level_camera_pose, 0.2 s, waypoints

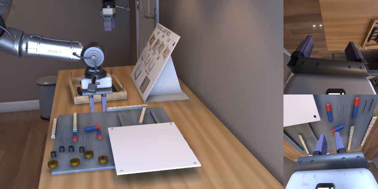R -154 424 1178, 0 100 0, -98 0 -18, 26. L -178 291 2057, 0 100 0, -9 0 -100, 94. Base. Camera 521, -1 31 95, 100 3 0
R461606545500600500402500482026 L455573764500600500491500400094 B500500500

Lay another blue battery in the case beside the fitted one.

R462610536500600499401499483026
